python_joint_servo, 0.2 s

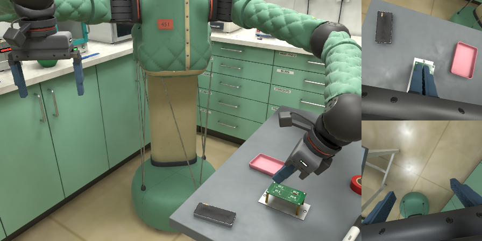R joints 100 49 -89 90 -84 98 -139, 853 -331 268, 0 0 -100, 0 -100 0, 110. L joints 84 26 -87 54 115 -95 -101, 967 163 81, -35 -37 -86, -77 64 3, 2. Torso joints 613. Camera 1519 -115 518, -89 9 -45, 10 99 -1
right.servo_j([1.747, 0.863, -1.558, 1.578, -1.462, 1.710, -2.417])
right.gripper.move(0.110)
left.servo_j([1.472, 0.453, -1.513, 0.950, 2.001, -1.656, -1.756])
left.gripper.move(0.002)
torso.move(0.613)

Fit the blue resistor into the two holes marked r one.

left.servo_j([1.471, 0.443, -1.517, 0.937, 1.993, -1.661, -1.766])
left.gripper.move(0.003)
